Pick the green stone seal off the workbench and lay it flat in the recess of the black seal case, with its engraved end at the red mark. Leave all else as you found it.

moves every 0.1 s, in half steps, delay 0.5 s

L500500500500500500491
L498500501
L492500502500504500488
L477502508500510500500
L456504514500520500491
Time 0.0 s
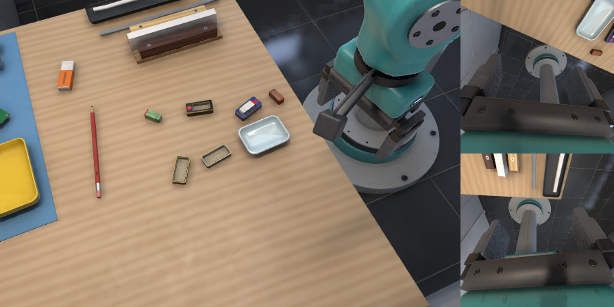C561 R487598423501600500439501579094 L540609325501600500440500580094

L430506524500530500500
L407506531500540500491
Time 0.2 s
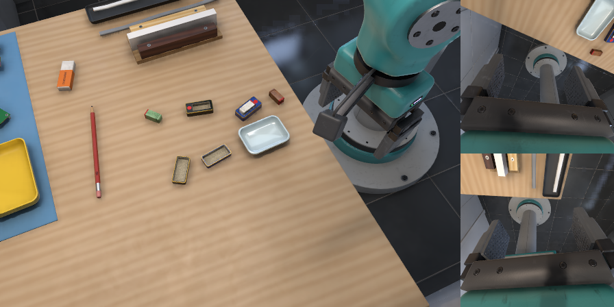C561 R487598423501600500439501579094 L540609326501600500440500580085

L393508534500546500500
L388510536500550500492
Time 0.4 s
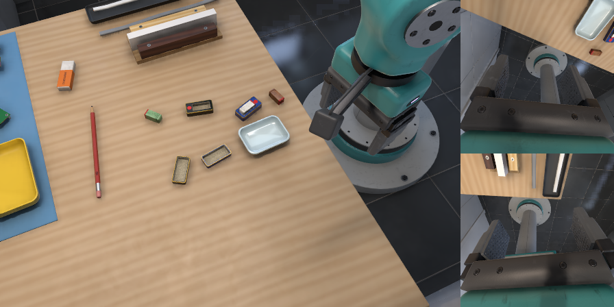C561 R487598423501600500439501579094 L538609326501600500441500581077

L384510539498552501500
L382510540499552502491
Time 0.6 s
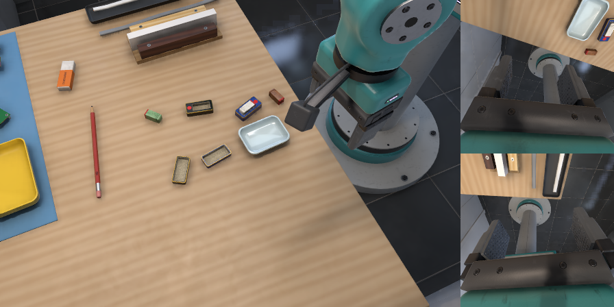C561 R487598423501600500439501579094 L533609328501600500449500586068

L384512539501550502500
L384518539500550500500
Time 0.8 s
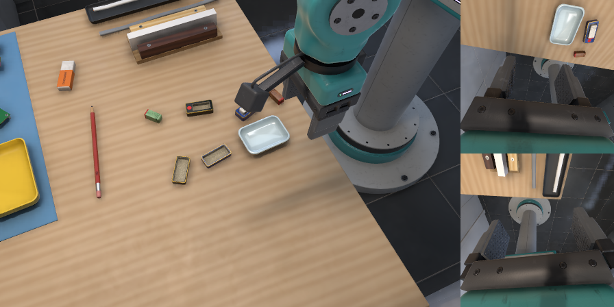C561 R487598423501600500439501579094 L521610331501600500464500593059

L391530535500548500500
L405542531501542502500
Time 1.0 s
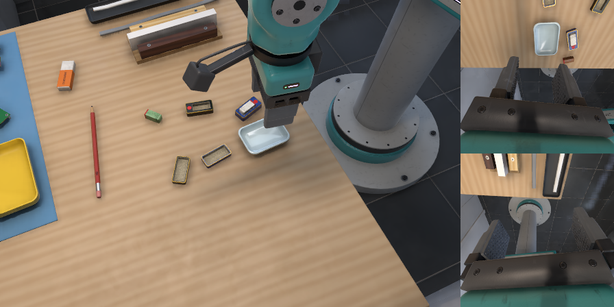C561 R487598423501600500439501579094 L506611336501600500487500599051

L427554523499530502500
L452560516498520501500
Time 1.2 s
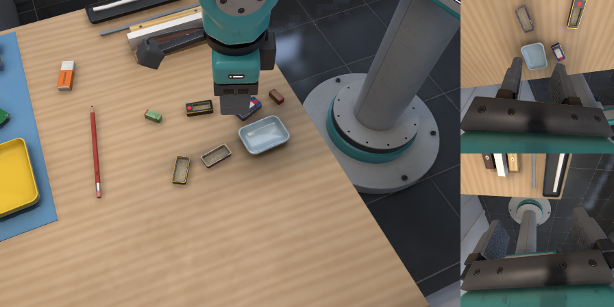C561 R487598423500600500439501579094 L493612340500600500506500600042

L475556507500510500500
L490546503501504502500
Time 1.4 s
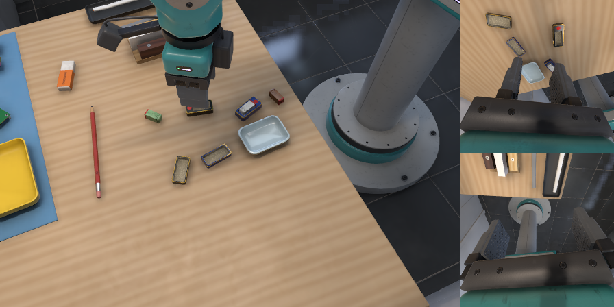C561 R487598423500600500439501579094 L481615344501600500524500597042

L499530498
L499518498
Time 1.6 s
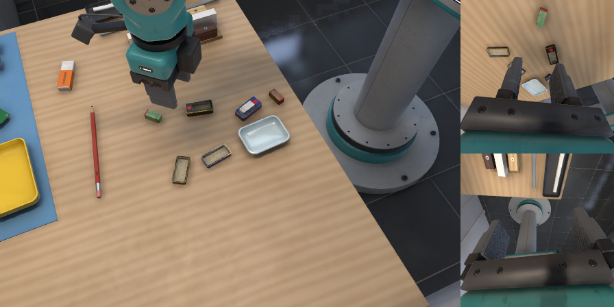C561 R487598423500600500439501579094 L474619347500600500534499594042

L500506500
hold
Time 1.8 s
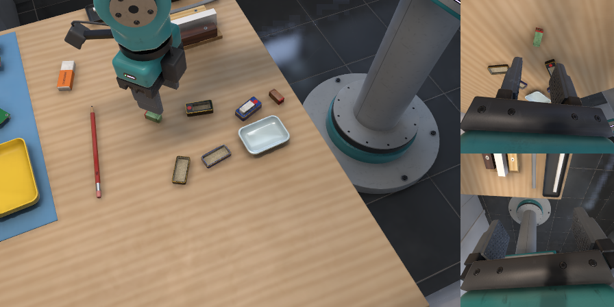C561 R487598423501600500439501579094 L470626348501600500540500592042

hold
L500502500500500500493
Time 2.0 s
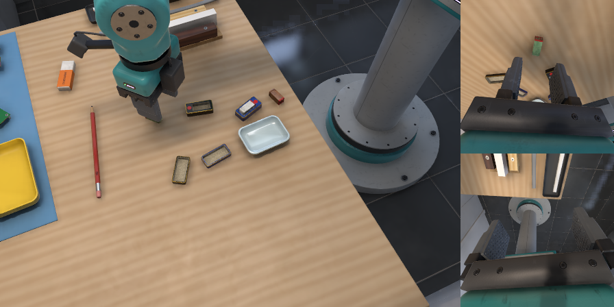C561 R487598423501600500439501579094 L470631348500600500541500591042

L500508500
L498516499500500500492
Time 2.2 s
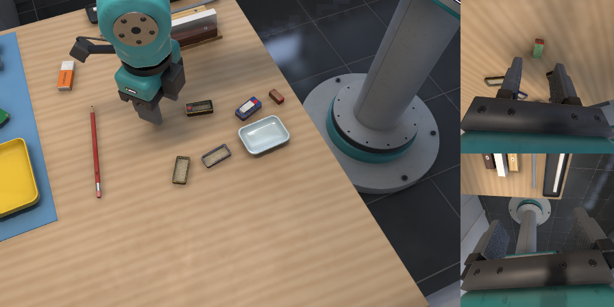C561 R486598423501600500439501579094 L470632348500600500541500591042

L496520499
L496522499500502500493
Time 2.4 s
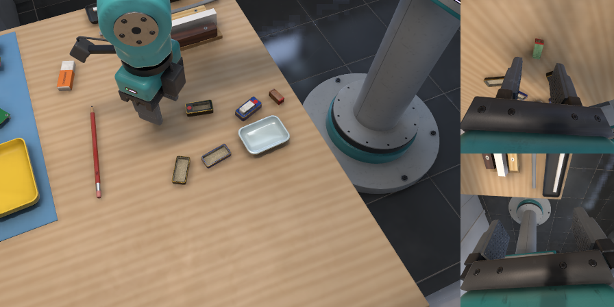C561 R487598423501600500439501579094 L470632348500600500541500591042

L498518499
L499516498
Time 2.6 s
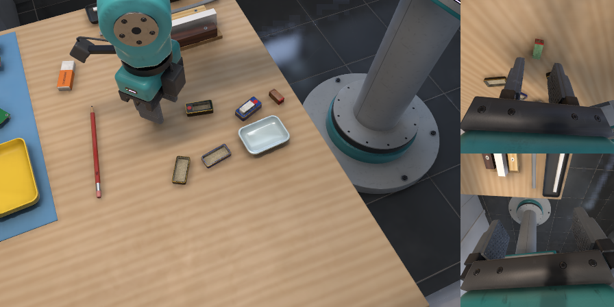C561 R487598423501600500439501579094 L470632348500600500541500591035

L500514500
L500510500
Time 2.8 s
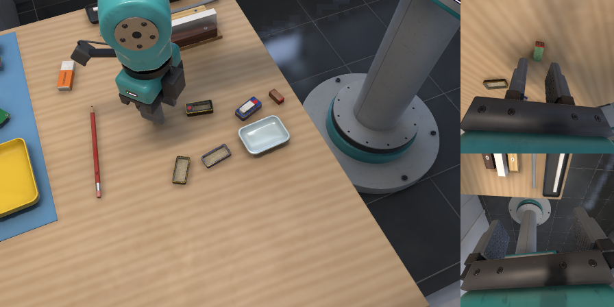C561 R487598423501600500439501579094 L469635348500600500541500591029

hold
hold
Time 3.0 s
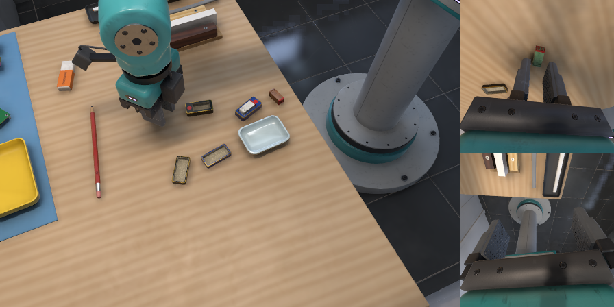C561 R487598423501600500439501579094 L469636348500600500542500591022

hold
L500500500500500500478
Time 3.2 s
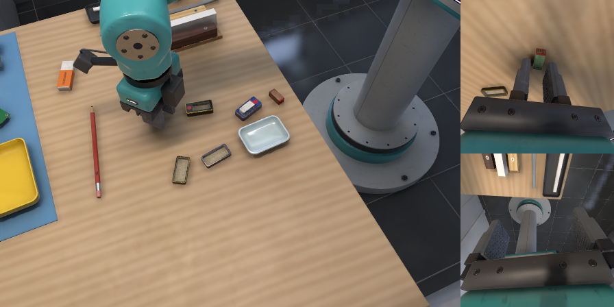C561 R487598423501600500439501579094 L469638348500600500542500591022

hold
hold
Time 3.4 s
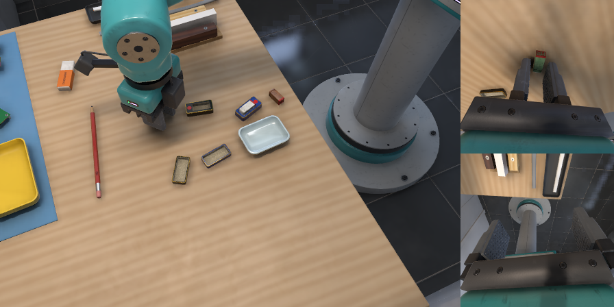C561 R487598423501600500439501579094 L469639348500600500542500591022

hold
hold
hold
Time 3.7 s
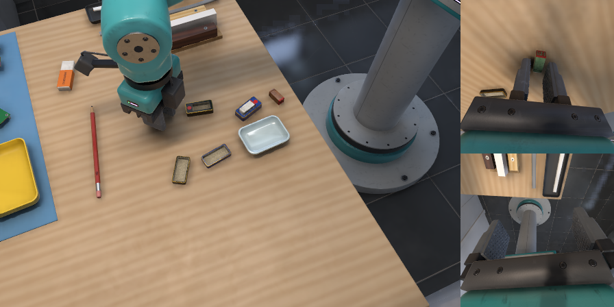C561 R487598423501600500439501579094 L469639348500600500542500591021

hold
hold
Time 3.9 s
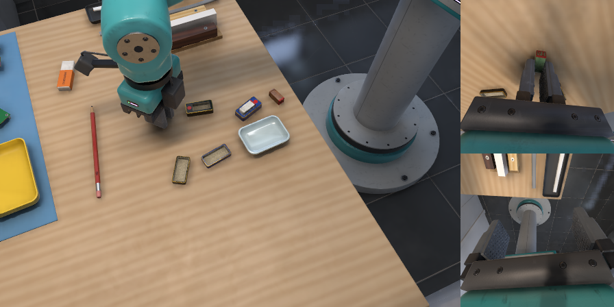C561 R487598423501600500439501579094 L469639348500600500542500591011

L500496500
L500490500
L502478499
L504470501500496500500
L516466506500484500500
L532470510500470500500
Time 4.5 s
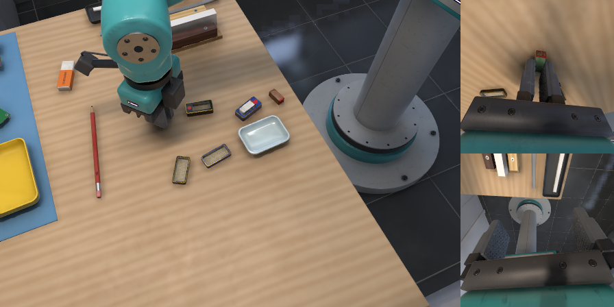C561 R487598423501600500439501579094 L469639348500600500542500591011

L547480514500456500500
L557492519500446500500
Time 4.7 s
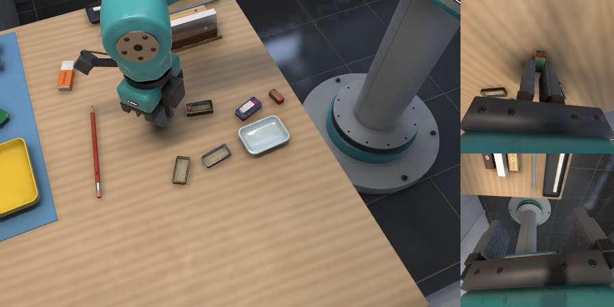C561 R487598423501600500439501579094 L469637348500600500542500591011

L557498519502444499500
L553500518502446499500
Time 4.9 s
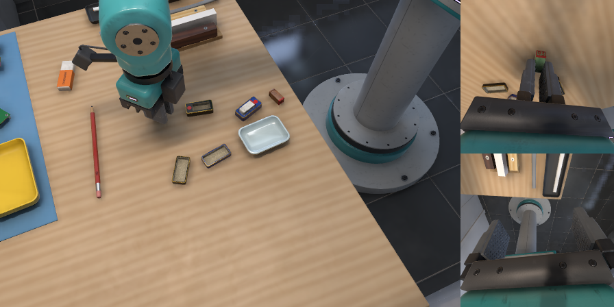C561 R486598423501600500439501579094 L470634348500600500539500592011

L537504512502464499500
L519506507500482500500
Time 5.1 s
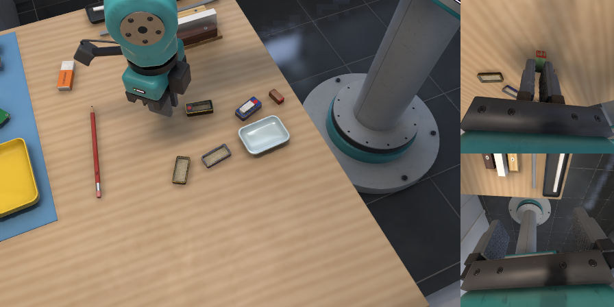C561 R487598423501600500439501579094 L472631349500600500530500595011

L507506502500492500500
hold
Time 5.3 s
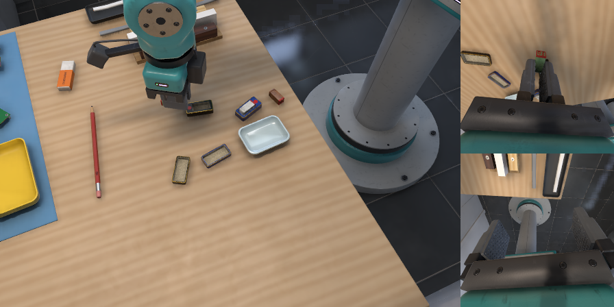C561 R486598423501600500439501579094 L480630352499600500505501600011

hold
hold
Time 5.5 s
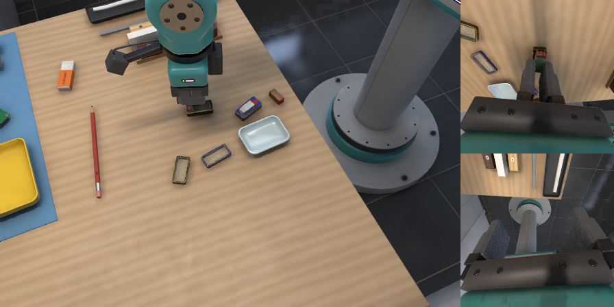C561 R487598423501600500439501579094 L485630353500600500490500599011

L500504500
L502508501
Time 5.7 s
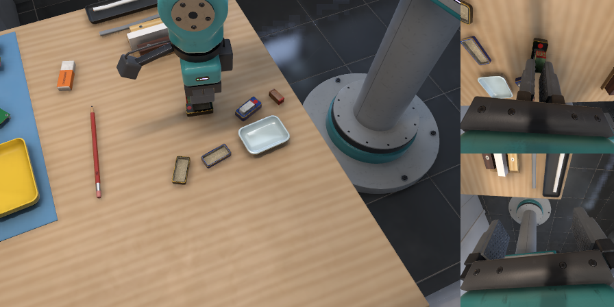C561 R487598423501600500439501579094 L487631354500600500483500598011

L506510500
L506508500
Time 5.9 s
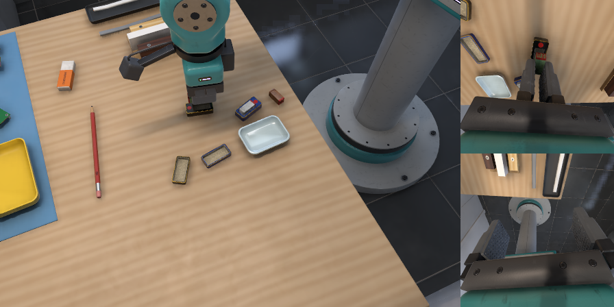C561 R487598423501600500439501579094 L487631354500600500481500598011

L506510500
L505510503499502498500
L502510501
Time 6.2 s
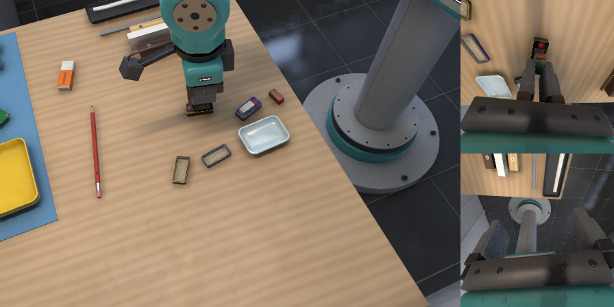C561 R487598423501600500439501579094 L487631354500600500481500598011

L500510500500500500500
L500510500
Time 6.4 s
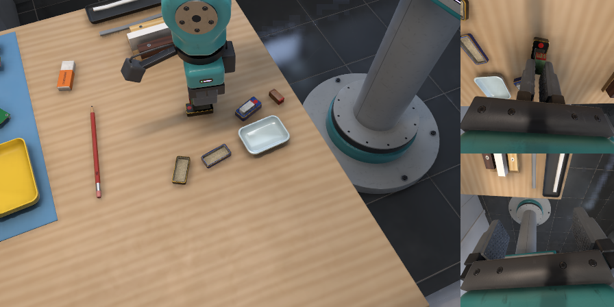C561 R487598423501600500439501579094 L488633354500600500481500598011

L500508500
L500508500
